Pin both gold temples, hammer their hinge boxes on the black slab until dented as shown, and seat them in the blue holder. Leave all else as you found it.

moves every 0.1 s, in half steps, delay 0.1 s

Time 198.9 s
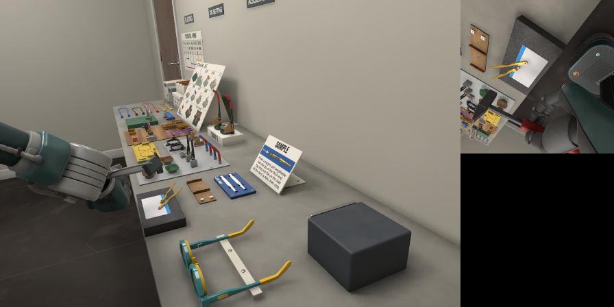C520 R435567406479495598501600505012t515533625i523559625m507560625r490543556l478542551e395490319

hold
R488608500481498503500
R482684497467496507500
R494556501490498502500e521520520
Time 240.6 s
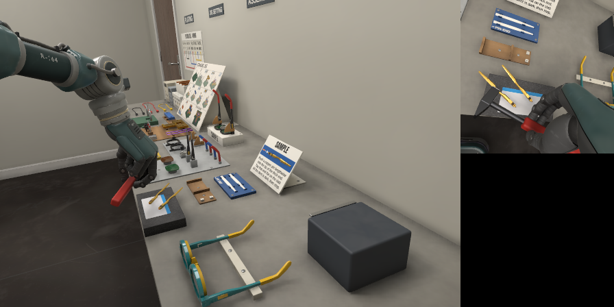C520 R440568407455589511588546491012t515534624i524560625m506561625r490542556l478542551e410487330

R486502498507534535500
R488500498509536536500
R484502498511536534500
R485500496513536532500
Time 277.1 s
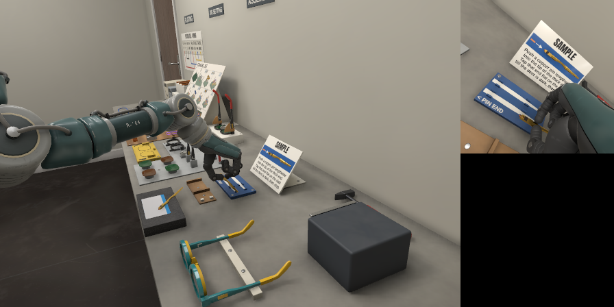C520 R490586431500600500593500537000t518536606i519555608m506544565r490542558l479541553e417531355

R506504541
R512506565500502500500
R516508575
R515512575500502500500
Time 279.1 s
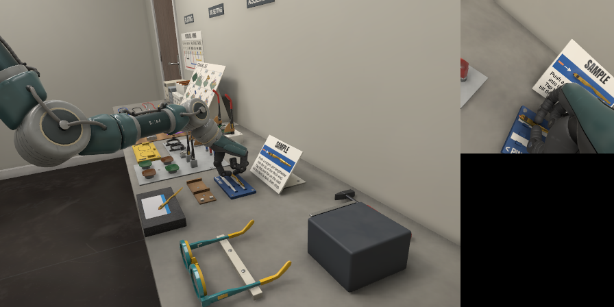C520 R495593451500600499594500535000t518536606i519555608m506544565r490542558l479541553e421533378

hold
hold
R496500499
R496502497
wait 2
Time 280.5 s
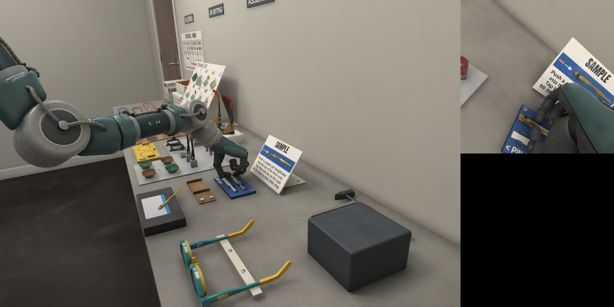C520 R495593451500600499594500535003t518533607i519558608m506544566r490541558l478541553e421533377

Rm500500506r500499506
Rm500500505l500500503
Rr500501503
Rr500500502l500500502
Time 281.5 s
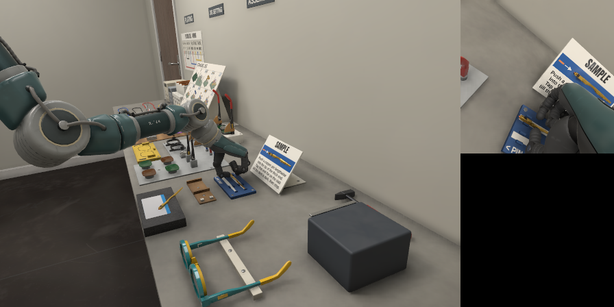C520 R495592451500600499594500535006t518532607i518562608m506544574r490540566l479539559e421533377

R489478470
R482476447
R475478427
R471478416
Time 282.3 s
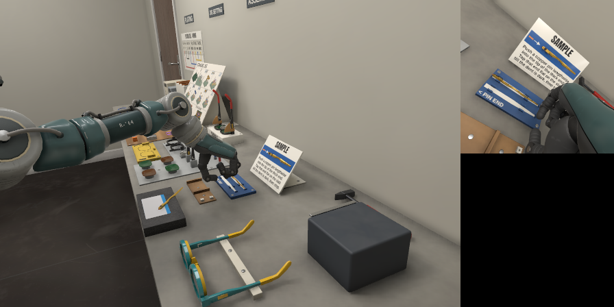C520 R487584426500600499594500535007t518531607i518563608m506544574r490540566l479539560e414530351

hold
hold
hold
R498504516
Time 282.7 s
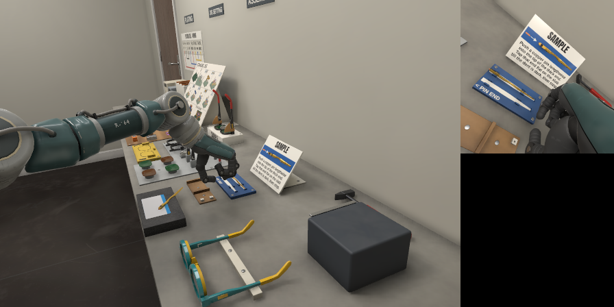C520 R487584425500600499594500535007t518531607i518563608m506544574r490540566l479539560e414530350

R497508534
R498512554500498500500
R500514565
R501514569500498498500
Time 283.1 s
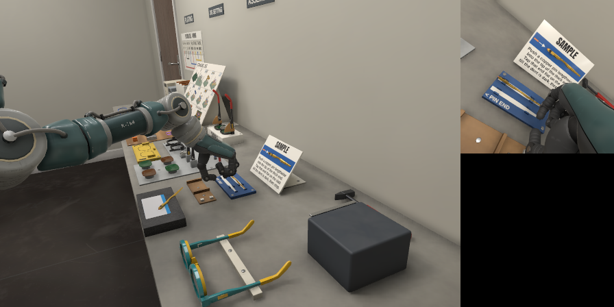C520 R487586435500600499593501536007t518531607i518563608m506544574r490540566l479539560e416532359

R500516565502498498500
R500516553
R504516537
R504512523
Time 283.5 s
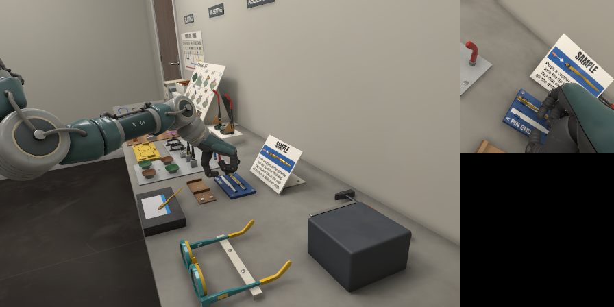C520 R488590446500600500593500536007t518531607i518563608m506544574r490540566l479539560e417534369

R502510510
R501504504
hold
hold
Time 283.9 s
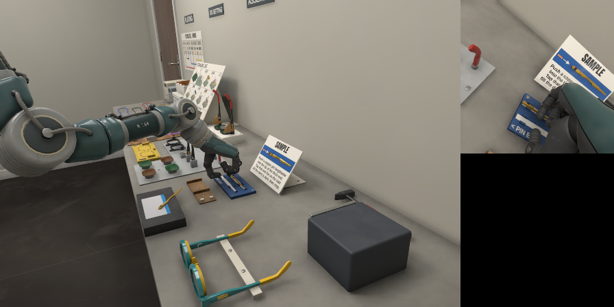C520 R489591448500600500593500536007t518531607i518563608m506544574r490540566l479539560e417534371

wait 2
R500502502
R502506502
R501506504
R500504502
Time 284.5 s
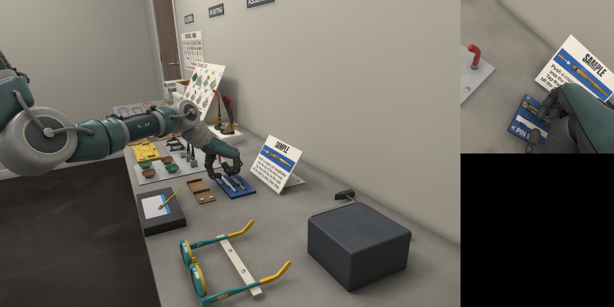C520 R489593448500600500593500536007t518531607i518563608m506544574r490540566l479539560e417534372

R500502502
R500502500
hold
hold
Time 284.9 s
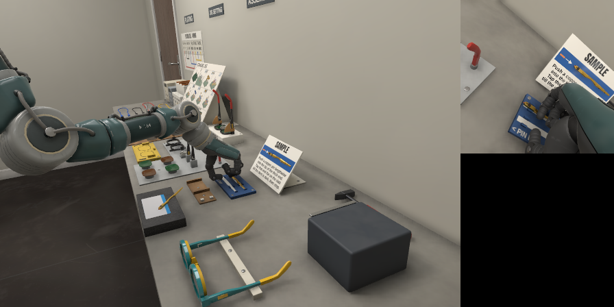C520 R490593448500600500593500536007t518531607i518563608m506544574r490540566l479539560e417534372

R498498502
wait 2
R496494499
R496488497
R494482489
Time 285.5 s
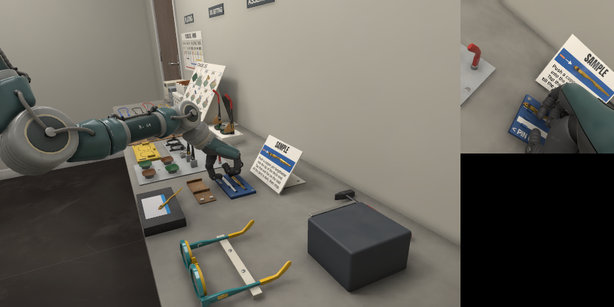C520 R490592449500600500593500536007t518531607i518563608m506544574r490540566l479539560e417534372

R492478476
R491478454
R492478436
R492478424
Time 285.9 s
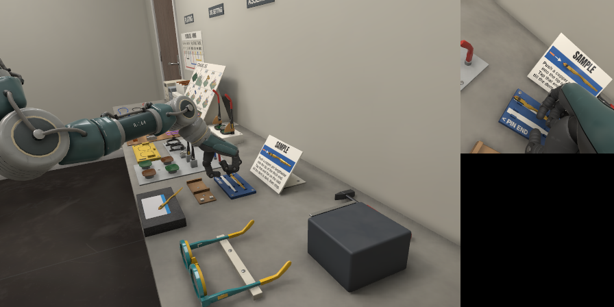C520 R488588440500600500593500536007t518531607i518563608m506544574r490540566l479539560e416533363

R492476424
R492480434
R493486452
R494492475
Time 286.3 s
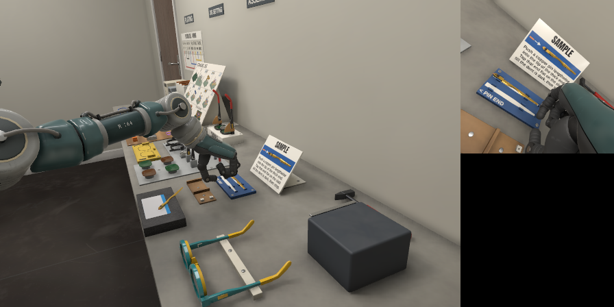C520 R487584426500600500593500536007t518531607i518563608m506544574r490540566l479539560e414530350

hold
R498498500498498500500
hold
R498498500500500500500
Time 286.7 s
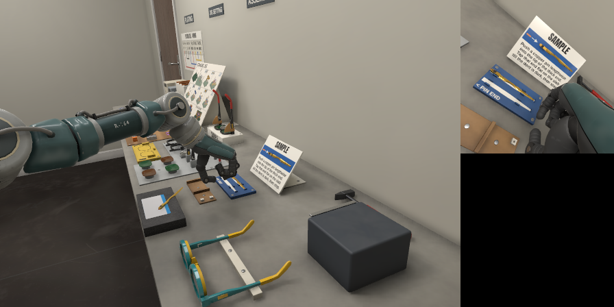C520 R487584425500600500593500537007t518531607i518563608m506544574r490540566l479539560e414529349

R496498499500498500500
R492496501500488500500e513486482
R486494500500474500500
R480490499500458500500
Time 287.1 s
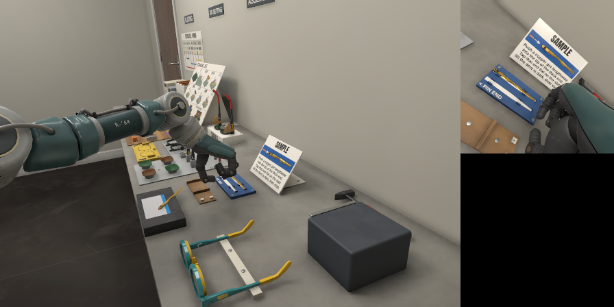C520 R486583425500600500589500545007t518531607i518563608m506544574r490540566l479539560e416527346

R476486500500446500500
R475484502502440500500
R473486502502440502500
R474488500502440502500
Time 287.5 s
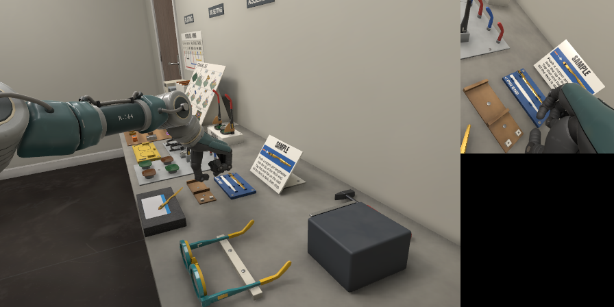C520 R481581425500600500564500577007t518531607i518563608m506544574r490540566l479539560e425516336

R474490500502440500500
R474494500502440500500
R474496500500440500500
R473496502500440500500
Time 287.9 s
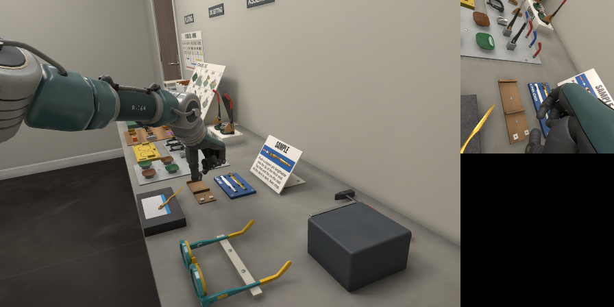C520 R477580425500600500526500597007t518531607i518563608m506544574r490540566l479539560e434505334

R473496502502440502500
R473496502502440502500
R474498500502440500500
R474500500502440500500
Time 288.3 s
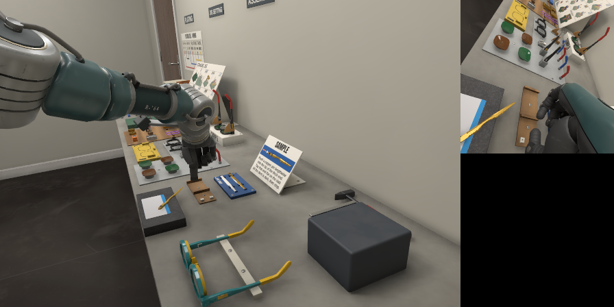C520 R472579425500600500483500599007t518531607i518563608m506544574r490540566l479539560e438504337

R474500500500440500500
R473500502500440500500
R474502500500440500500
R474506500500440500500
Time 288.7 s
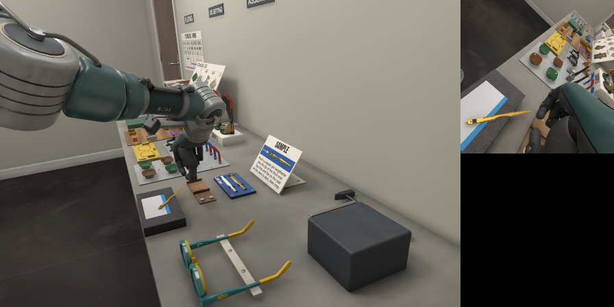C520 R467580425500600500443500582007t518531607i518563608m506544574r490540566l479539560e440506343

R476508500500440500500
R474510500500440500500
R476510500500442500500
R480508501500452500500
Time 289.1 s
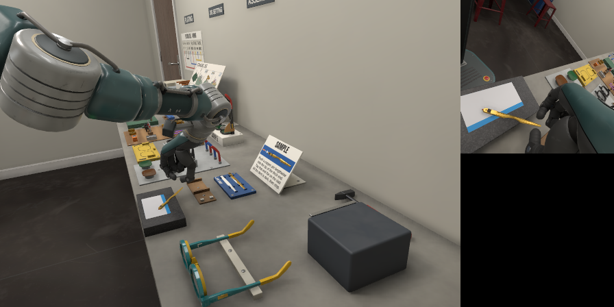C520 R462582425500600500414500551007t518531607i518563608m506544574r490540566l479539560e443509351

R484506501500464500500
R490502498500480500500
hold
hold
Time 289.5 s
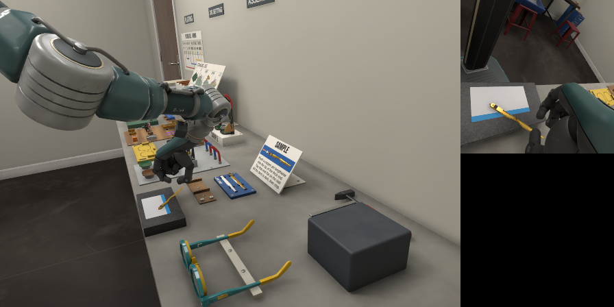C520 R460583425500600500406500535007t518531607i518563608m506544574r490540566l479539560e443510355

hold
R490508486
R480516471
R474524457
R477526456
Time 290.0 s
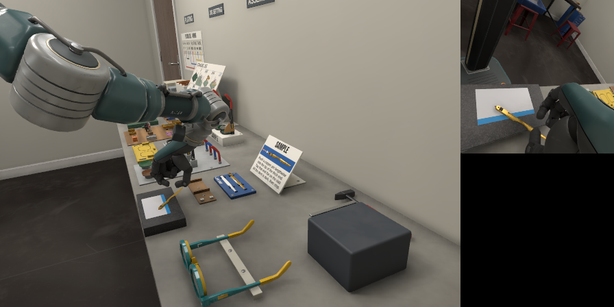C520 R458585421500600500407500536007t518531607i518563608m506544574r490540566l479539560e442510350

R483524467500498500500
R489520482
R495514493
R496508499
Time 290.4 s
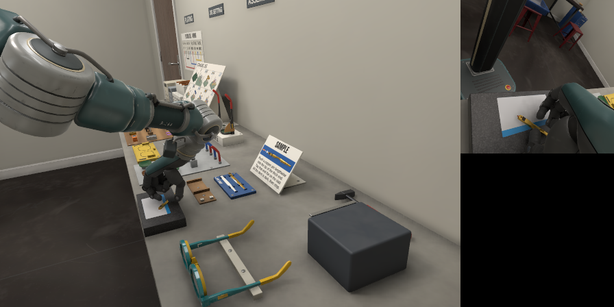C520 R455590415500600500406500535007t518531607i518563608m506544574r490540566l479539560e440510348

R498504500
hold
hold
Rt500503500i500497500
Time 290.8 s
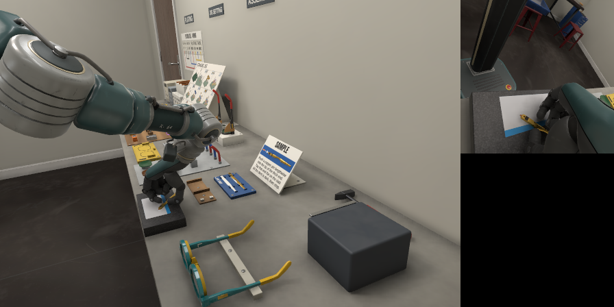C520 R455591415500600500406500535007t518532607i518563608m506544574r490540566l479539560e440510348

Rt500505500i500495500
Ri500495500
Ri501495500
Ri501495500
Rt500501500i501495500
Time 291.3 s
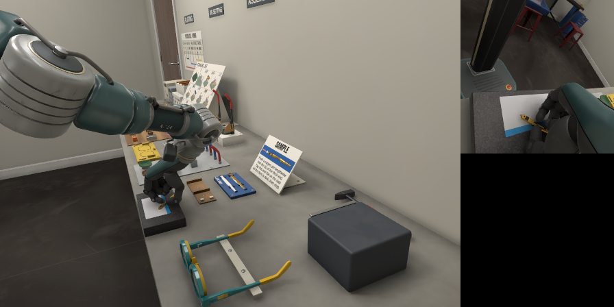C520 R455591415500600500406500535000t518536607i519557608m506544574r490540566l479539560e440510348

Rt500502500i500495500
Rt500500499i500499499
Rt500502497i500497497m500500498r500500498l500501498
Rm500500497r500500497l501500497
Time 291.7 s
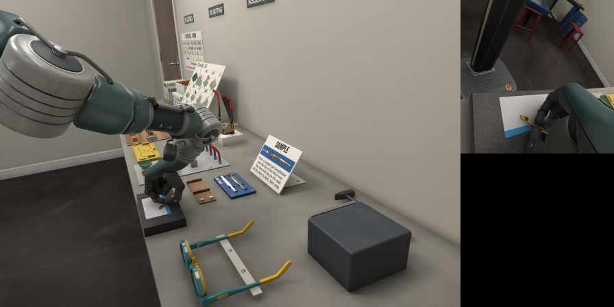C520 R455591415500600500406500535000t517536606i519554608m506544573r490540566l479539559e440510348

Rt501504498i501496499m500500497r500500497l501500497
R496498501m500500497r500500497l500500498
Rm500500497r500500497l500500498
Rt500505498m500500497r500500497l500500498
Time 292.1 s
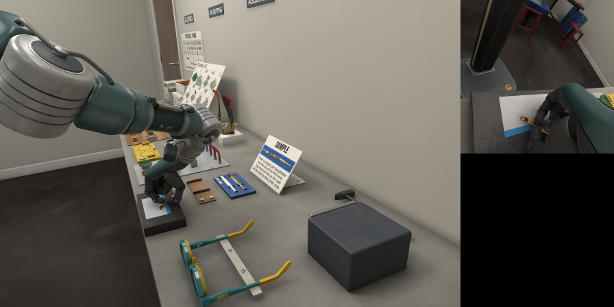C520 R455591415500600500406500535000t518535606i519554608m507544569r490540562l479539556e440510348

hold
Ri500497498m500500497r500501498l500501498
hold
R498498500
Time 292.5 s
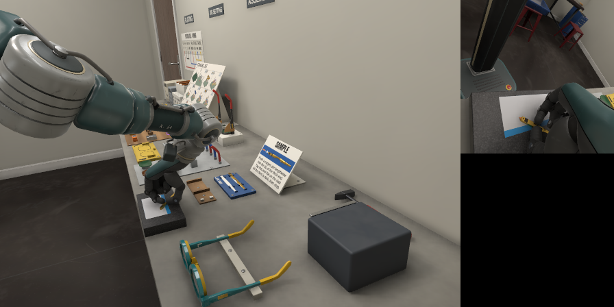C520 R455591415500600500406500535000t517535606i519554608m507544566r490541559l479540553e440510348

R498494500m500501499r499501499l500501499
R498488500
R498484502
R502480502500510500500
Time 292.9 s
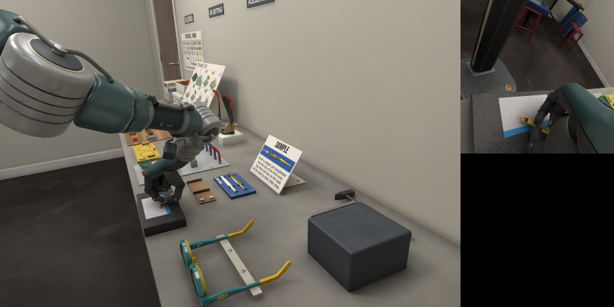C520 R455589415500600500406500535000t517536606i519554608m507545565r490541558l478541552e440509347

R509478506500526500500
R517478509498540500500
R520478511498550498500
R524478514500556498500
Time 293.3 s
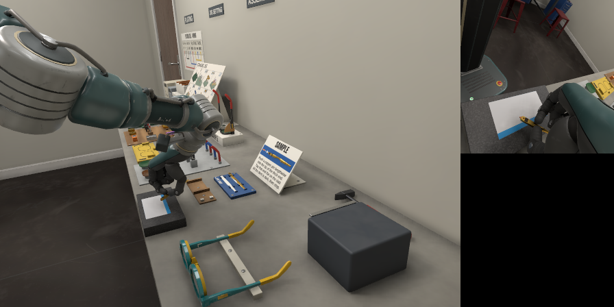C520 R459585416500600499418501558000t517536606i519554608m507545565r490541558l478541552e439507343

R524478514500558500500
R526482514500560500500e494480473
R524488514500560498500
R524492512500558498500
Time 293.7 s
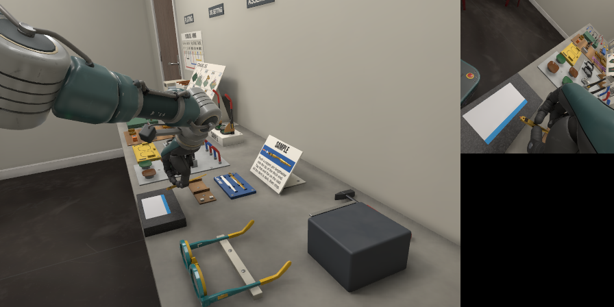C520 R465581419500600499450501587000t517536606i519554608m507545565r490541558l478541552e438503337

R524496514500558500500
R526496514500558500500
R524496514500558498500
R524498514500560498500
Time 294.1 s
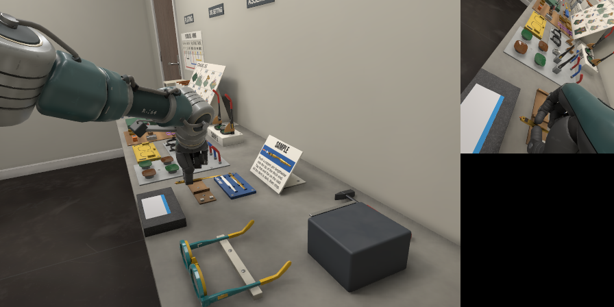C520 R470581422500600500490500599000t517536606i519554608m507545565r490541558l478541552e436502334

R524500512498560498500
R524502512498560500500
R524502514500560500500
R526502516500560498500
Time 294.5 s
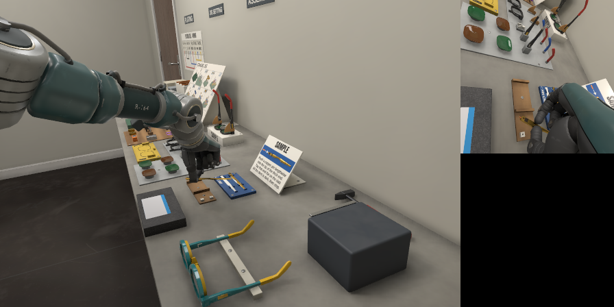C520 R476581425500600500532501595000t517536606i519554608m507545565r490541558l478541552e434504333

R526502514500560498500
R526506512500560498500e455566527
R526510512498560500500
R526512512498560500500
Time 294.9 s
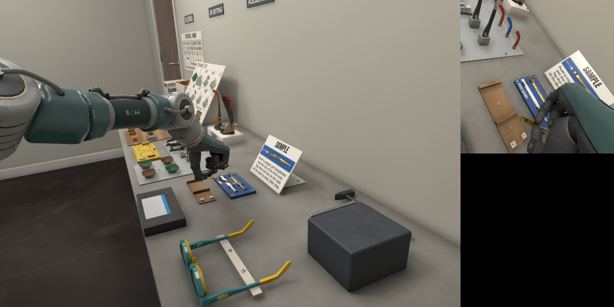C520 R482582428500600500569500573000t517536606i519554608m507545565r490541558l478541552e426517339

R526514512498560498500
R522514512498554498500
R517510509498542500500
R511506506500528500500
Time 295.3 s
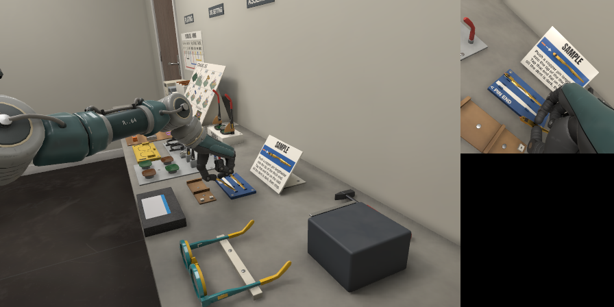C520 R487585430500600500591500543000t517536606i519554608m507545565r490541558l478541552e419528350

R504502503
hold
R496498499498500498500
hold
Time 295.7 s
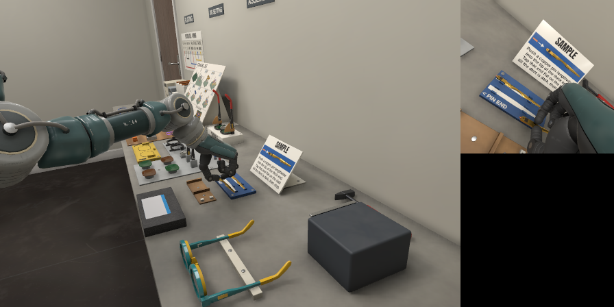C520 R488585430500600500593500537000t517536606i519554608m507545565r490541558l478541552e418529352

hold
hold
R499502520500502500500
R502508541500504500500
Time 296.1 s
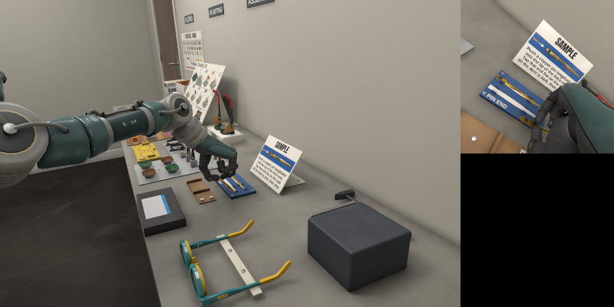C520 R488586431500600500593500537000t517536606i519554608m507545565r490541558l478541552e418530354

R504512565500506500500
R504514576500506500500
R501516571500504500500
R500518551500504500500
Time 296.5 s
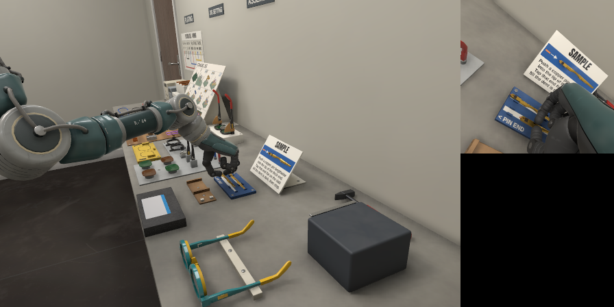C520 R489589446500600500594500533000t517536606i519554608m507545565r490541558l478541552e419533368

R500516526t502504498i501496497r500501499
R499512508
R498506500
hold
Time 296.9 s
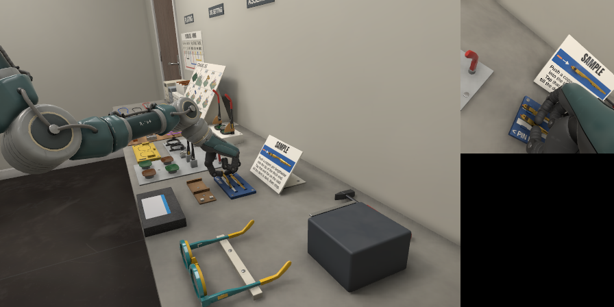C520 R489592449500600500595500532000t518535607i519554607m507545565r490542557l478541552e419534373

hold
R498500502500496500500
R498500500500492500500
R498498500500488500500
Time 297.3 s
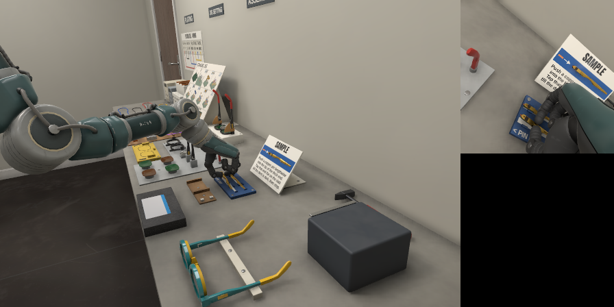C520 R489592449500600500594500535000t518535607i519554607m507545565r490542557l478541552e419534372

R496498499500486500500
R496498499500488498500
R496498499500490500500
R498498500500494500500
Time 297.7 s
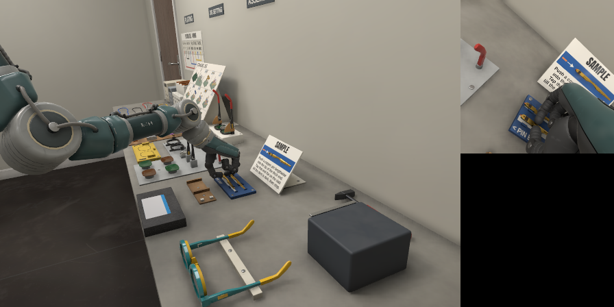C520 R489592449500600499590500543000t518535607i519554607m507545565r490542557l478541552e420533370

hold
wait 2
R496500499
R496502501
R496504501
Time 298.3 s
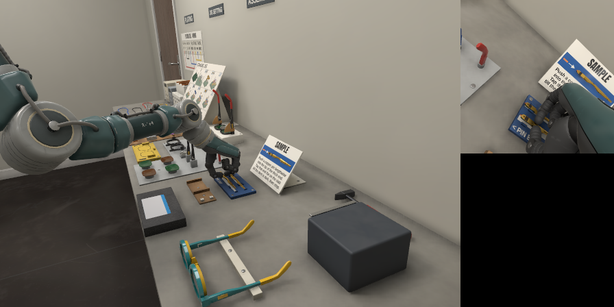C520 R489592449500600500590500543000t518535607i519554607m507545565r490542557l478541552e421532370

R498504502
R498504500
R498504502
hold
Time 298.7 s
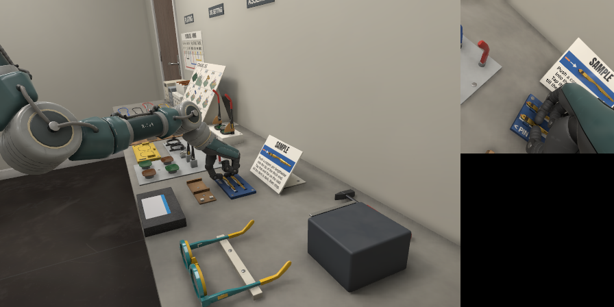C520 R489593449500600500590500543000t518535607i519554607m507545565r490542557l478541552e420533370

hold
Rt499505498i500497499
hold
hold
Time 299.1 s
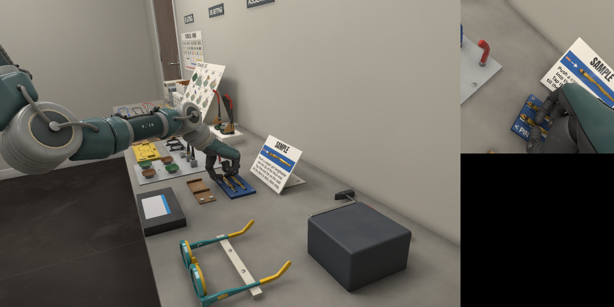C520 R489594449500600500590500543000t518536607i519554608m507545565r490542557l478541552e420533370

hold
R496498497
hold
hold
